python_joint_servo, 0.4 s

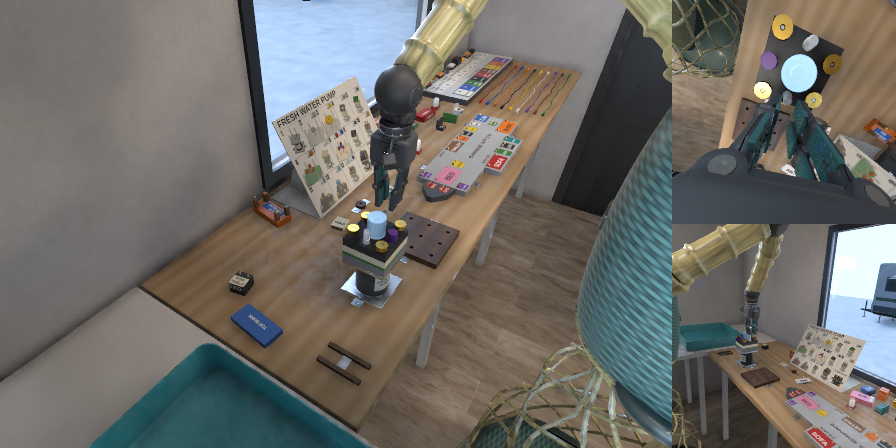R joints 127 16 50 119 -66 -52 -19, 577 39 231, 0 0 -100, 98 18 0, 19. Torso joints 710. Base. Camera 193 676 744, 50 -60 -63, -77 -64 0
arm.servo_j([2.220, 0.283, 0.878, 2.080, -1.150, -0.911, -0.326])
arm.gripper.move(0.019)
torso.move(0.710)
base.move(0.000, 0.000, 0.000)

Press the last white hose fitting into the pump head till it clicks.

arm.servo_j([2.228, 0.294, 0.895, 2.076, -1.132, -0.934, -0.337])
